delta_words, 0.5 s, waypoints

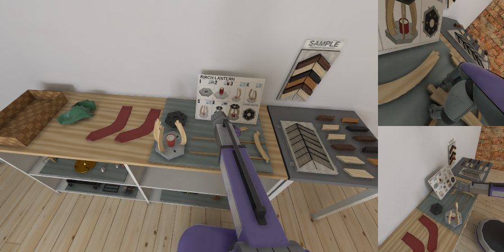R 266 823 632, 0 100 0, 99 0 14, 21, tips 15 20 122, 15 75 123, 7 37 86, -9 31 79, -18 32 70. Base. Head 7 49. Camera 852, 0 75 66, 100 0 0

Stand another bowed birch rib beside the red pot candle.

R right 0 close 12t500508500i499492500r500500499l500500500
